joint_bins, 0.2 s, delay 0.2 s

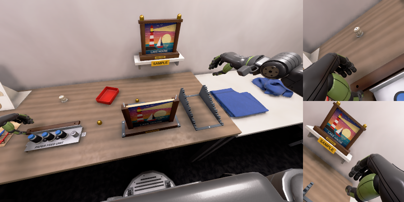R joints 85 92 -75 113 77 -33 18, 508 -396 277, 49 10 -87, 85 17 50, 20, tips 15 29 125, 21 65 126, 4 65 126, -12 65 122, -28 66 109. L joints 69 85 -87 67 119 -37 -28, 463 614 53, 6 -8 -100, -100 -5 -5, 46, tips 15 -16 124, 21 -77 126, 4 -78 125, -12 -78 122, -28 -80 109. Torso joints 435. Base. Camera 99 -11 553, 66 -10 -74, -15 -99 0

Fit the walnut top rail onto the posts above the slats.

128 128 128 128 128 128 128 54 128 128 128 128 128 128 128 128 128 128 128 128 128 128 128 130 124 116 124 140 136 118 101 128 125 128 127 132 128 128 132 128 128 132 128 129 133 128 128 128 128 128
